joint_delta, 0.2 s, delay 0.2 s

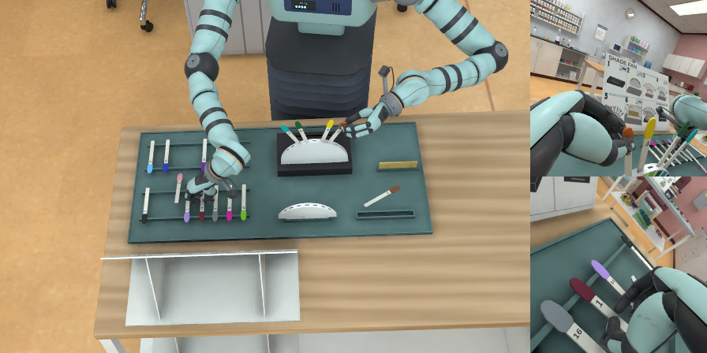R joints 76 26 -53 48 74 -125 153, 653 -237 20, 0 0 -100, 18 -98 0, 1, tips 15 28 90, 16 47 91, 6 36 57. L joints 26 59 -22 128 54 -31 96, 481 117 179, 13 -93 -34, -99 -9 -14, 0, tips 15 -35 103, 18 -47 103, 4 -45 102. Torso joints 215. Base. Camera 1625 192 1605, -56 -14 -82, -17 98 -6

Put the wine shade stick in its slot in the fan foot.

R508512514522521462510499t500503499i500497498m500500500 L485557516506533539482504t500503500i500498500m500497500 B500500500
